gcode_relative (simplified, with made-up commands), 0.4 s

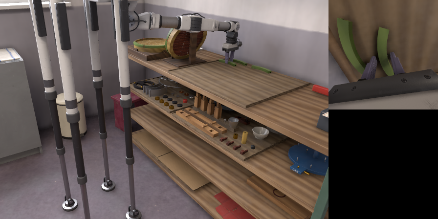R 940 -106 847, 1 1 -100, -100 0 -1, 36. Base. Camera -509 -1262 1365, 55 71 -44, 79 -61 2

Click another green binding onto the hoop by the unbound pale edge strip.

G91 G1 X0.0 Y0.0 Z-0.6 A0.0 B0.0 C0.0 S9.5
